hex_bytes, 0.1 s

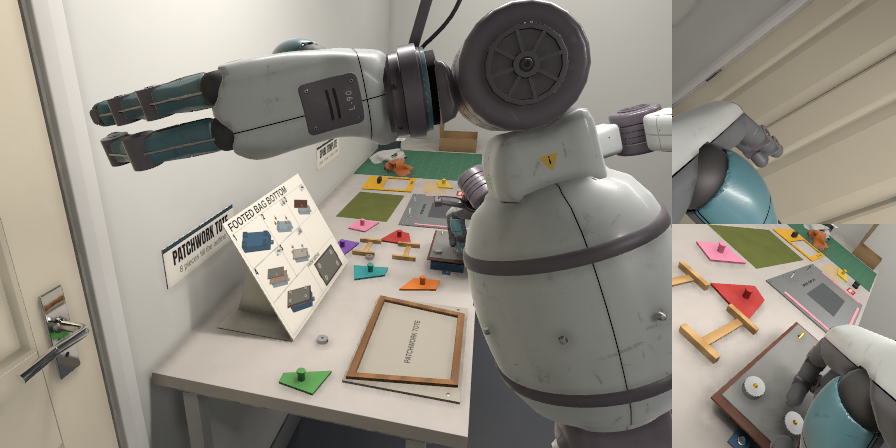R 329 567 1243, 0 100 1, 6 -1 100, 19, tips 24 31 133, 25 85 135, 9 54 92. L -119 47 419, -73 9 68, 66 -19 73, 119, tips 21 14 152, 30 -130 154, 6 -130 154. Base. Camera 636, 0 36 93, 100 1 0

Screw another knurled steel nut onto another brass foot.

8DB7607ED8017FC6A5D64800800800800800800800800800800800800800800800000800800800800800800800800800800800800
